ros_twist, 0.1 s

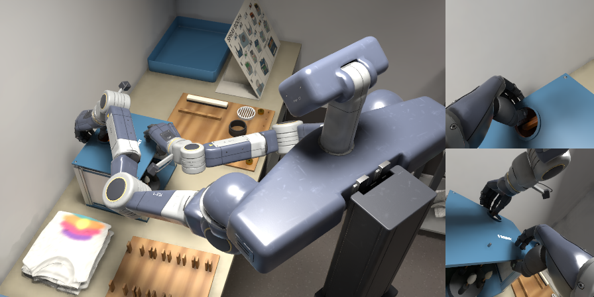R 597 121 1014, 54 -2 -84, 84 0 54, 31, tips 15 24 124, 24 70 125, 6 70 126, -10 40 66, -22 39 60. L 748 245 1012, 12 -6 -99, -83 -55 -6, 17, tips 15 -31 124, 21 -63 126, 3 -62 125, -12 -62 121, -28 -60 109. Base. Camera -350 555 2055, 56 -41 -72, -59 -81 0

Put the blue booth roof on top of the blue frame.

right_twist: {linear: {x: 0.000, y: -0.002, z: -0.010}, angular: {x: 0.00, y: 0.00, z: 0.00}}
right_gripper: {position: 0.029}
right_thumb: {thumb_x: 0.000, thumb_y: 0.000, thumb_z: 0.000}
right_index: {index_x: 0.000, index_y: 0.000, index_z: 0.000}
right_middle: {middle_x: 0.000, middle_y: 0.000, middle_z: 0.000}
right_ring: {ring_x: 0.000, ring_y: 0.000, ring_z: 0.000}
right_little: {little_x: 0.000, little_y: 0.000, little_z: 0.000}
left_twist: {linear: {x: 0.001, y: 0.002, z: -0.004}, angular: {x: 0.00, y: 0.00, z: 0.00}}
left_gripper: {position: 0.002}
left_thumb: {thumb_x: 0.000, thumb_y: 0.000, thumb_z: 0.000}
left_index: {index_x: 0.000, index_y: 0.000, index_z: 0.000}
left_middle: {middle_x: 0.000, middle_y: 0.000, middle_z: 0.000}
left_ring: {ring_x: 0.000, ring_y: 0.000, ring_z: 0.000}
left_little: {little_x: 0.000, little_y: 0.000, little_z: 0.000}
cmd_vel: {linear: {x: 0.000, y: 0.000}, angular: {z: 0.00}}
